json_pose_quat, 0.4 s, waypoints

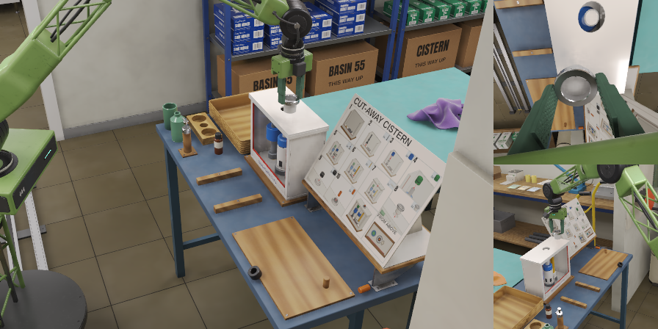R 951 150 1109, 0 -1 -100, 79 62 0, 52. Base. Camera 961 -1389 1908, -7 83 -56, 100 9 0
{"arm": {"position": [0.951, 0.150, 1.109], "rotation": [0.001, 0.438, 0.899, -0.003], "gripper": 0.052}, "base": [0.000, 0.000, 0.000]}

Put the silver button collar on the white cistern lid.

{"arm": {"position": [0.943, 0.226, 1.090], "rotation": [0.001, 0.322, 0.947, -0.002], "gripper": 0.042}}
